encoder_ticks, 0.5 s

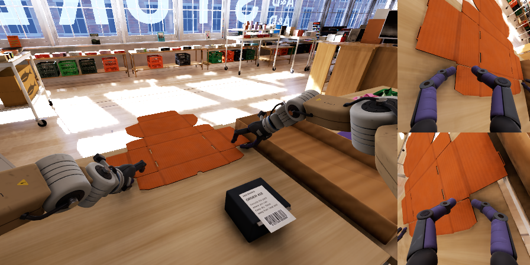R joints 100 53 -117 49 -32 31 -131, 611 -498 32, 60 29 -74, -34 -75 -57, 29, tips 0 -23 146, 0 22 146. L joints 98 -11 -120 57 -27 -13 -88, 617 -88 33, 66 -42 -63, 6 -80 60, 30, tips 0 23 146, 0 -23 147. Torso joints 413. Base. Head -28 30. Camera 111 -46 466, 76 -41 -51, -47 -88 0
3182,2652,719,2609,1683,2406,553,29,0,-23,146,0,22,146,3168,1922,678,2693,1743,1898,1044,30,0,23,146,0,-23,147,413,0,0,2048,1727,2390

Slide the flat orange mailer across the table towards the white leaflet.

3163,2652,726,2612,1698,2398,557,30,0,-23,147,0,24,147,3149,1915,671,2673,1758,1899,1037,30,0,24,146,0,-24,147,413,0,0,2048,1727,2390
